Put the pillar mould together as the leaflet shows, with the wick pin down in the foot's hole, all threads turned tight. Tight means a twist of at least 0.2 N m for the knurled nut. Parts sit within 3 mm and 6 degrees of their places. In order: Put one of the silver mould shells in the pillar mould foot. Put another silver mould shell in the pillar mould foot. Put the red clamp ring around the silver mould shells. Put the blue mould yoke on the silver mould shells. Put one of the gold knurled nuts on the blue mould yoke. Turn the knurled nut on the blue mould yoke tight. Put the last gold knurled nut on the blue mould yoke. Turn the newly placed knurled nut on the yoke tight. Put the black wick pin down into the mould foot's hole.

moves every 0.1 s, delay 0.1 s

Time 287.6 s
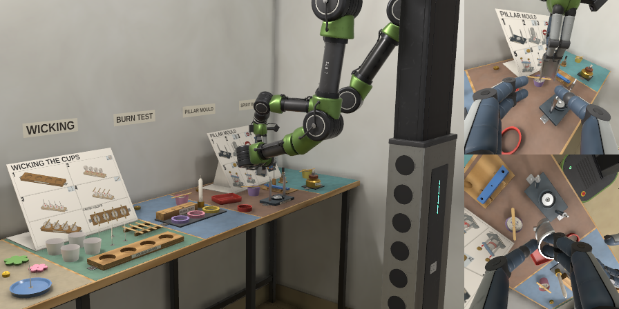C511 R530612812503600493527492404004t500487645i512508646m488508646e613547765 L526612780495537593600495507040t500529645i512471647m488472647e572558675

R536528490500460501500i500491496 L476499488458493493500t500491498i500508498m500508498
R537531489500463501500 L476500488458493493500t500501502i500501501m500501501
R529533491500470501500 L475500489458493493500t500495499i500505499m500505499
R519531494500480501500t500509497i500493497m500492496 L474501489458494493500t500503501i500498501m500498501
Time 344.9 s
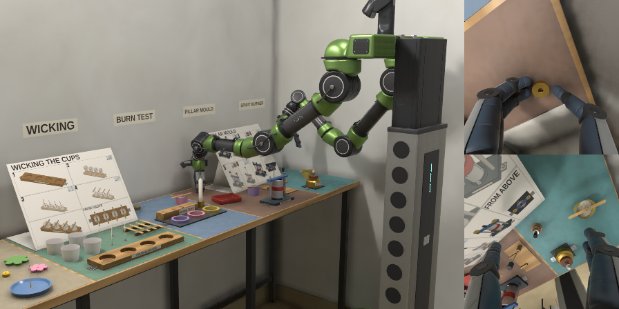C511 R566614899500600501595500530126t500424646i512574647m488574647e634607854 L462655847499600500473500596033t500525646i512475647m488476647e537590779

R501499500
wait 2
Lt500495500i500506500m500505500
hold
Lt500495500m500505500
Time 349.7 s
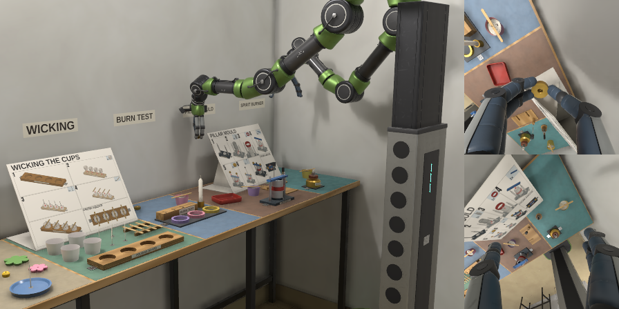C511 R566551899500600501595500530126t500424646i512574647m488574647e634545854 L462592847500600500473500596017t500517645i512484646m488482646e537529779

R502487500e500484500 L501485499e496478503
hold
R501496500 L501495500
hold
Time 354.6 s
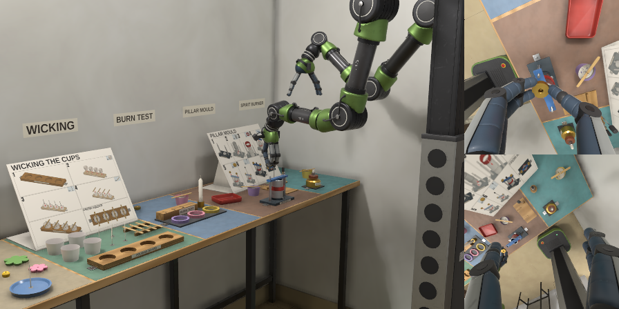C511 R583547860500600500595500530126t500424646i512574647m488574647e651539814 L540616797499600500459500591017t500518645i512485646m488483646e600556713

L504515498
hold
hold
hold
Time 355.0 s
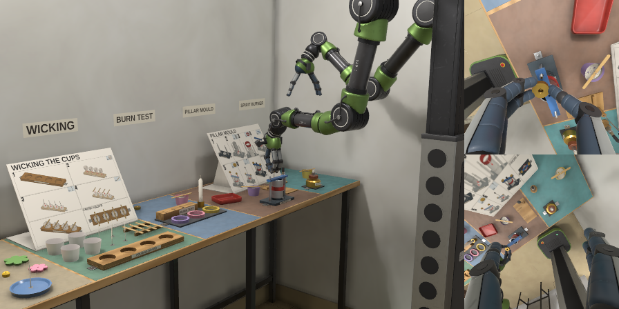C511 R582547860500600500595500530126t500424646i512574647m488574647e651539814 L542622797500600500459500591017t500518645i512485646m488483646e601556712

L501499499
hold
hold
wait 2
L500500499
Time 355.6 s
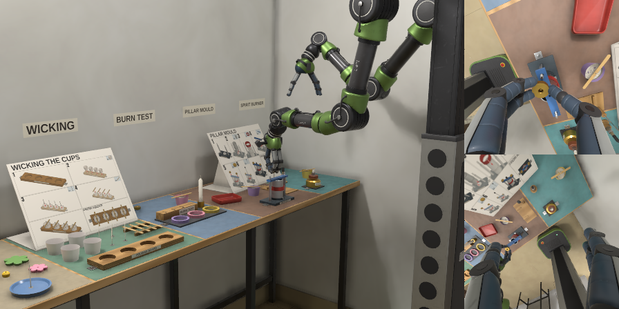C511 R583547860500600500595500530126t500424646i512574647m488574647e651539814 L542622797500600500459500591017t500518645i512485646m488483646e601556712

L499502499
L497503498
L496504498
L496505497
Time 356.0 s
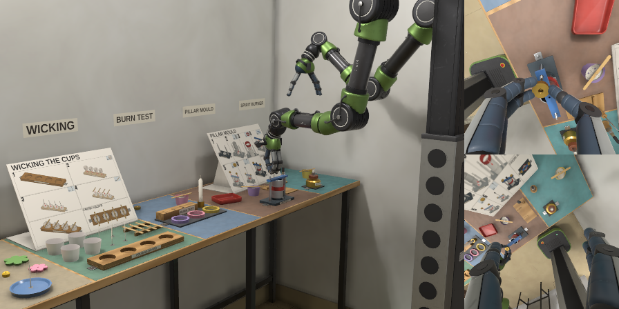C511 R583547860500600500595500530126t500424646i512574647m488574647e651539814 L541622797500600500459500591017t500518645i512485646m488483646e601556712

L497506497
L497506498
L498506498
L498506498
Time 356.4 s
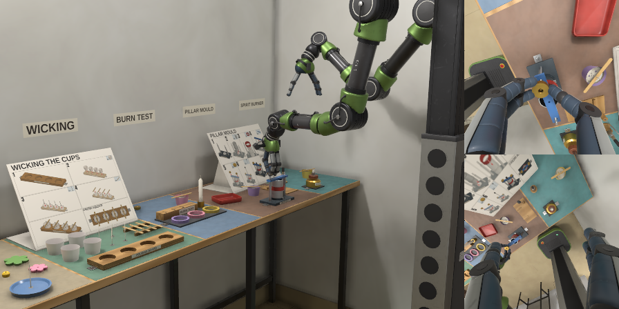C511 R583547860500600500595500530126t500424646i512574647m488574647e651539814 L540625796500600500459500591017t500518645i512485646m488483646e600556712

L500507498
L500506499
L500505500
L501504500
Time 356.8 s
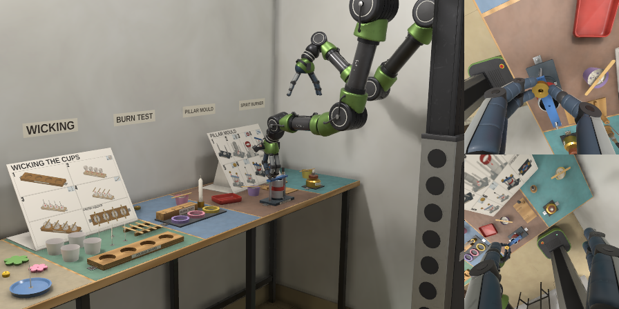C511 R583547860500600500595500530126t500424646i512574647m488574647e651539814 L539627796500600500459500591017t500518645i512485646m488483646e600556713

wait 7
Lt500488496i500509497
hold
hold
hold
hold
L501499500500506500500
L501499500500513500500t500489496m500510496
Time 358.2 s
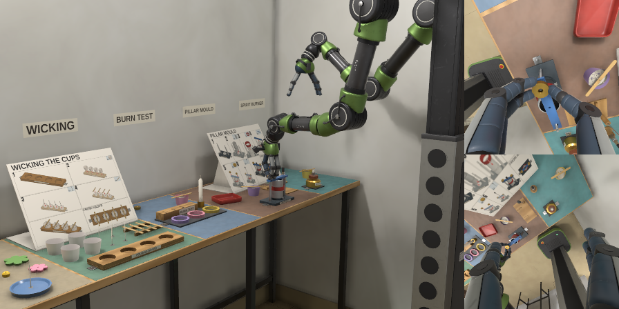C511 R583547860500600501595500530126t500424646i512574647m488574647e651539814 L539628796500600500459500591017t500518645i512484646m488483646e600556713

L501499499500528500500
L501500499500543500500t500490497i500509497m500509497
L501500499500558500500i500508497
L502500499501569500500
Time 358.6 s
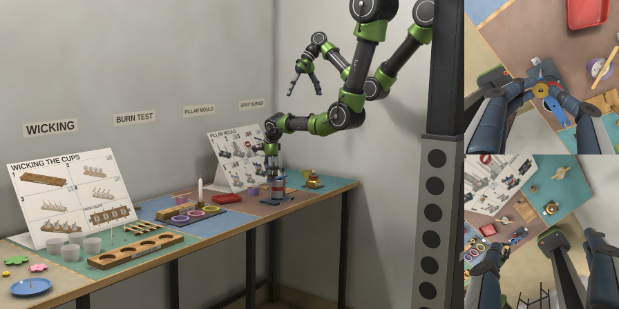C511 R583547860500600500595500530126t500424646i512574647m488574647e651539814 L539628796500600499482501598017t500518645i512485646m488483646e598556714

L502499499501575499500
L502499499501578499500
L501500499501579499500
L501500498500579499500
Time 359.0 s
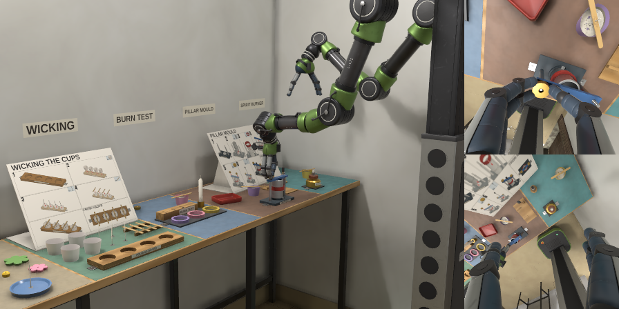C511 R583547860500600500595500530126t500424646i512574647m488574647e651539814 L540628796499600500557501582017t500519646i512485646m488484646e589552721

L501499498500579499500
L501499498499579499500
L500499498499579499500
L500499497498579499500
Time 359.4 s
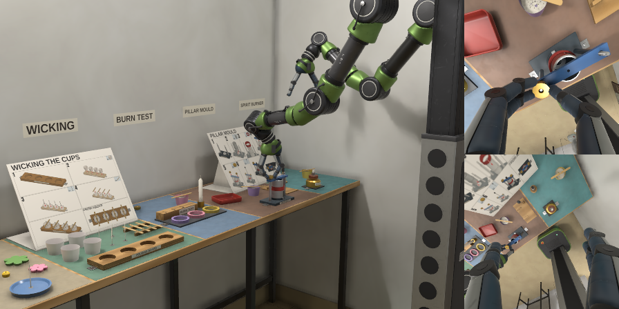C511 R583547860500600501595500530126t500424646i512574647m488574647e651539814 L540628796499600501600501510017t500519646i512485646m488484646e579543733

L500499497498579500500
L500499497498580500500
L499499497499580501500
L499499498499580501500
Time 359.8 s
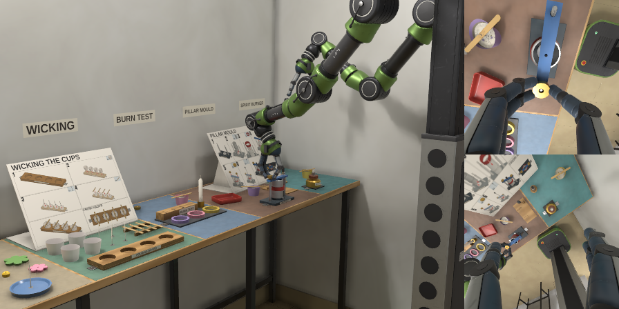C511 R583547860500600501595500530126t500424646i512574647m488574647e651539814 L540628796500600501572501430017t500519646i512485646m488484646e575535745

L499499498499579501500
L498500498499579502500
L498500499499580502500t500489496i500506498m500507498
L498500499500580502500
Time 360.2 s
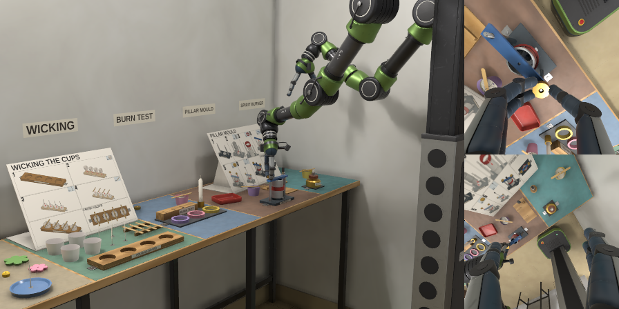C511 R583547860500600500595500530126t500424646i512574647m488574647e651539814 L540628796502600501493501400017t500519646i512485646m488484646e583539745

L498499499500580502500
L498499500500580502500
L499499500501580503500
L499500500501580503500
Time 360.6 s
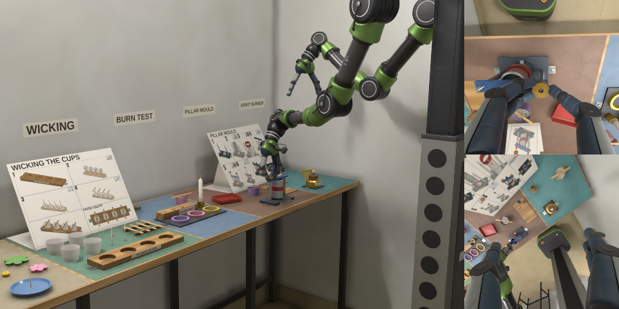C511 R583547860500600500595500530126t500424646i512574647m488574647e651539814 L540628796503600500419502441017t500518645i512484646m488483646e593548733

L500499500502578502500
L500499501502575502500
L500499501502566502500
L500499501502556503500
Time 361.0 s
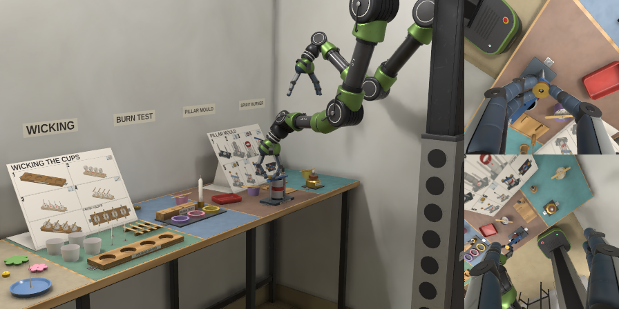C511 R583547860500600500595500530126t500424646i512574647m488574647e650539814 L540628796502600498403503523017t500519645i512485646m488484646e599554719

L500499501503538502500
L500499500502522502500
hold
hold
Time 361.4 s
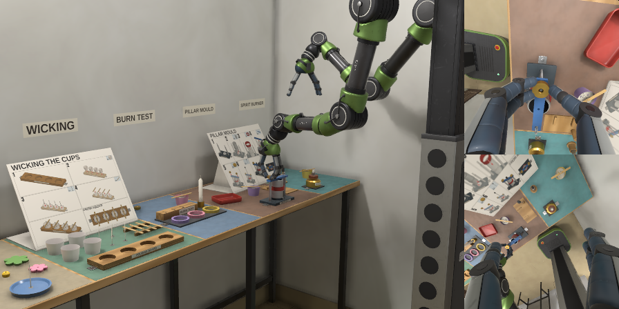C511 R583547860500600500595500530126t500424646i512574647m488574647e651539814 L539628796500600499426501567017t500519645i512484646m488483646e601556714

hold
L500499500501500500500
hold
hold
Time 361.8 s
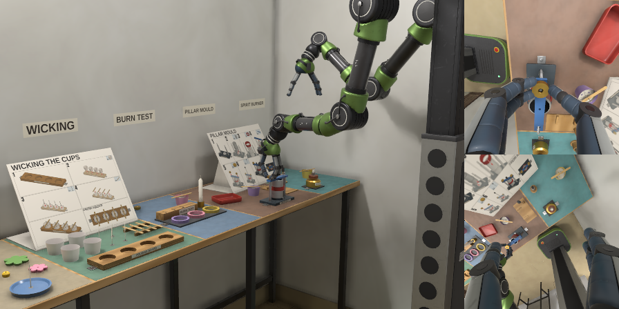C511 R583547860500600500595500530126t500424646i512574647m488574647e651539814 L539628796500600500427500569017t500518645i512484646m488483646e601556714

Lt500494498i500505499m500505498
L501499500500496500500t500499500i500501500m500501500
L501499500500481500500t500501500i500499500m500499500
L501499499500462500500t500503500i500498500m500498500
L501499499500445500500t500504500i500496500m500497500
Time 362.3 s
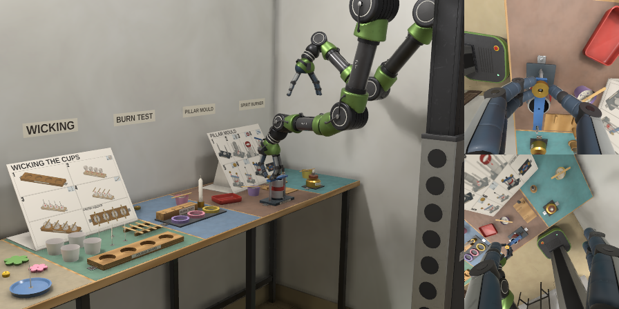C511 R583547860500600501595500530126t500424646i512574647m488574647e651539814 L539628796500600500424500565020t500519646i512483647m488482647e601556714

L500499499500433500500m500497500
L499499499499426501500
L499498500499422501500i500498500
L499498499499420502500
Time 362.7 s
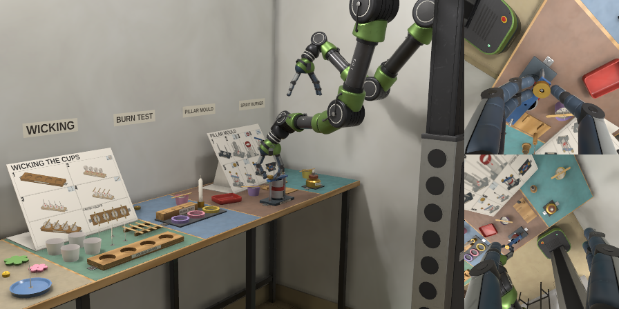C511 R583547860500600501595500530126t500424646i512574647m488574647e651539814 L540628796502600500400502505026t500523646i512480647m488479647e599554721

L499498499499420501500
L500498498498419501500i500499500
L500498498498419500500
L501498497498419499500
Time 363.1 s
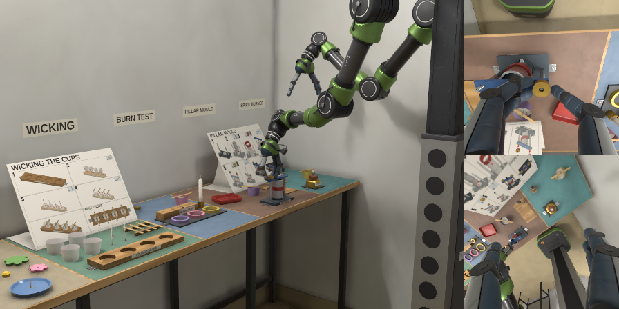C511 R583547860500600501595500530126t500424646i512574647m488574647e651539814 L539628796500600501433501426028t500523646i512478647m488478647e591547735

L502497497499420499500
L502497496499420499500
L502497497499420498500
L502498497500419498500
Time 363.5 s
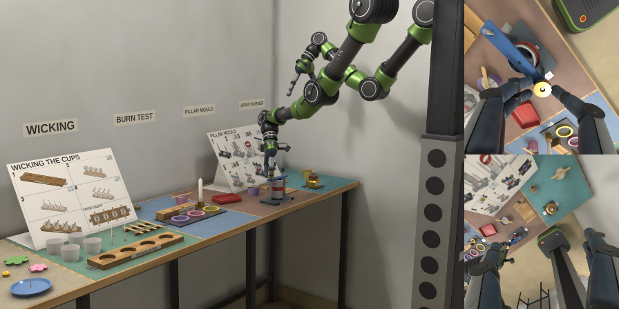C511 R583547860500600500595500530126t500424646i512574647m488574647e651539814 L539628796499600501515501401028t500523646i512478647m488478647e581537746

L502498498500419498500
L503498498501419498500
L503498499501420498500
L503498499501420498500
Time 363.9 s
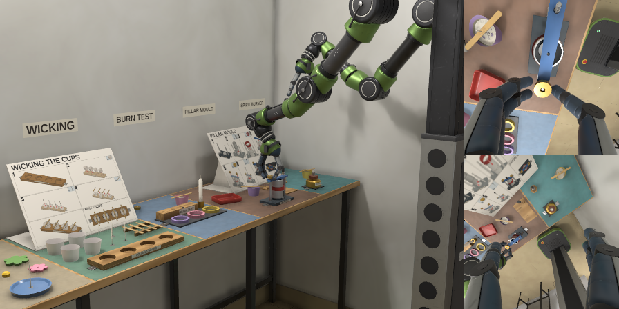C511 R583547860500600500595500530126t500424646i512574647m488574647e651539814 L539628796498600500586501449028t500523646i512478647m488478647e575536743

L502498500501420499500
L502498500502419499500
L502498500502419499500
L502498500502419499500
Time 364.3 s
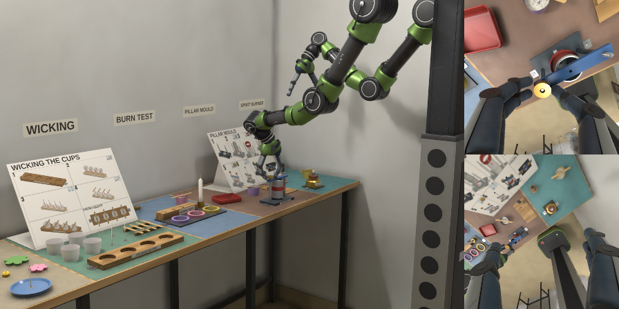C511 R583547860500600500595500530126t500424646i512574647m488574647e651539814 L539628796499600499594502533028t500523646i512478647m488478647e581546730

L501498500502419500500
L501499500502421501500
L501499501502424501500
L501498501503432501500
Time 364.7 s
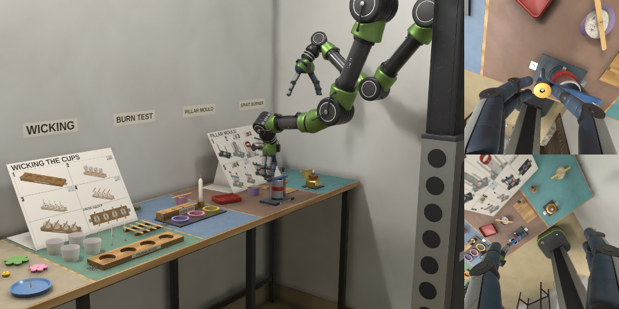C511 R583547860500600500595500530126t500424646i512574647m488574647e651539814 L540628796500600498534502594028t500523646i512478647m488478647e592553718

L500498502503442502500
L500498502503459502500
hold
L500498500501490501500
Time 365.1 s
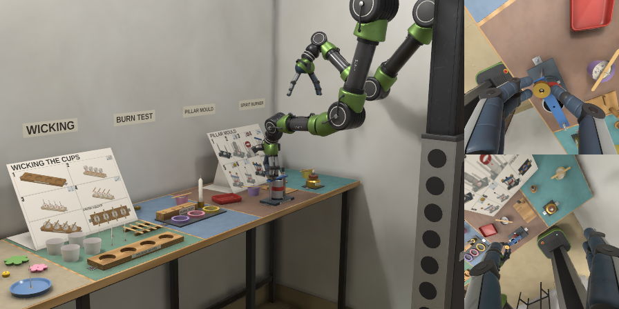C511 R583547860500600500595500530126t500424646i512574647m488574647e651539814 L540628796500600499467501594028t500523646i512478647m488478647e599556713

hold
hold
hold
hold
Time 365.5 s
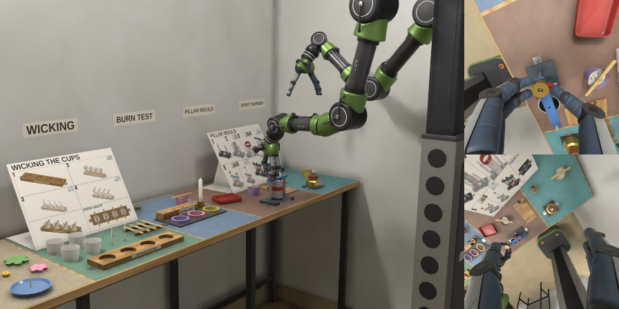C511 R583547860500600500595500530126t500424646i512574647m488574647e651539814 L539628796500600500459500591028t500523646i512478647m488478647e600556713

hold
hold
L501500499
hold
hold
L500500499
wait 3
L501499499t500494500i500506500m500505500
hold
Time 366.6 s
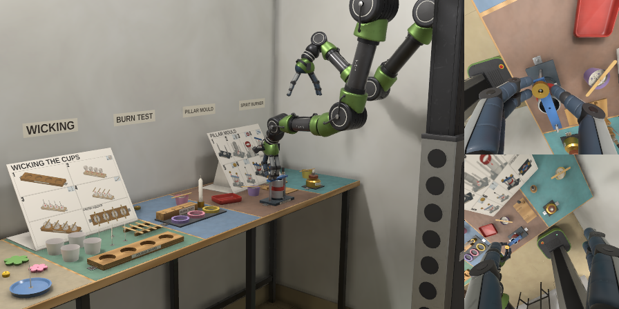C511 R583547860500600500595500530126t500424646i512574647m488574647e651539814 L539628796500600500459500591028t500523646i512478647m488478647e600556713

Lm500505500
Lt500499500i500506500m500501500
Li500506499
Lt500495499i500502499m500504499
Lt500491497i500504498m500507498
Lt500489496i500505497m500508497
L501500499500506500500i500506498
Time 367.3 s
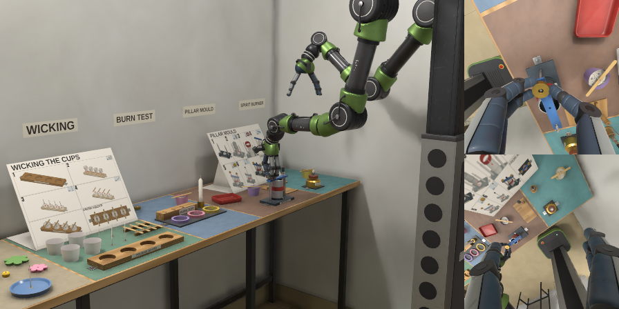C511 R583547860500600500595500530126t500424646i512574647m488574647e651539814 L539628796500600500459500591019t500519646i512484647m488482647e600556713

L501499499500522500500
L502499499500541500500
L501499498500559500500i500507498
L501500499500571500500t500489496m500507498
